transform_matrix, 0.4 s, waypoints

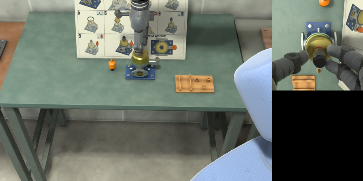R 763 83 147, 0 0 -100, 92 -39 0, 29, tips 0 -27 176, 15 25 178, -15 25 178. Base. Camera -232 378 1070, 64 -18 -75, -28 -96 -1
matrix: 0.388 0.921 0.002 0.763 0.921 -0.388 0.003 0.083 0.004 0.000 -1.000 0.147; gripper: 0.029; thumb: 0.000 -0.027 0.176; index: 0.015 0.025 0.178; middle: -0.015 0.025 0.178
base: 0.000 0.000 0.000

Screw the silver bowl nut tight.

matrix: 0.437 0.900 0.000 0.764 0.900 -0.437 0.004 0.083 0.003 -0.001 -1.000 0.147; gripper: 0.017; thumb: 0.000 -0.017 0.176; index: 0.015 0.020 0.178; middle: -0.015 0.015 0.178
